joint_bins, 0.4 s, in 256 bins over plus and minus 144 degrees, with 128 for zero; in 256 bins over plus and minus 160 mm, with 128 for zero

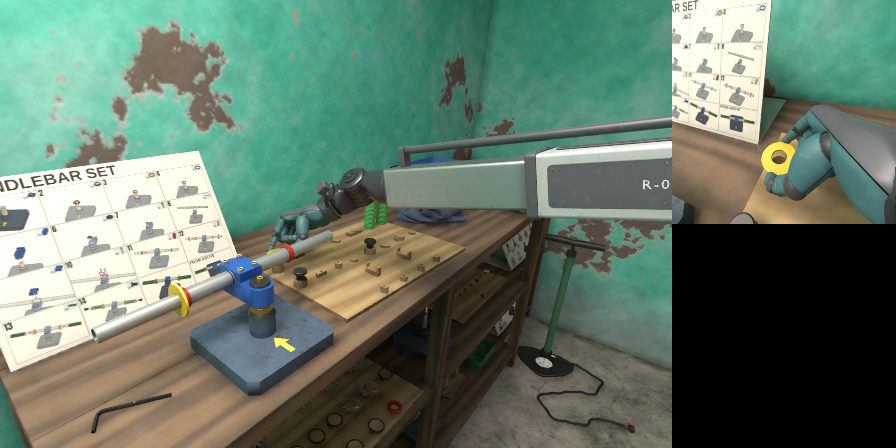R joints -11 77 250 50 -46 -15, 821 298 55, -16 62 -76, 97 24 0, 24, tips 15 14 122, 14 75 123, 7 31 74, -8 28 68, -16 30 59. Torso joints 687. Base. Camera 83 650 433, 77 -53 -36, -56 -83 2

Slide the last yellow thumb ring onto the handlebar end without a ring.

130 131 116 127 124 134 26 128 128 128 128 128 128 128 128 126 128 128 127 128 128 127 128 128 128 128
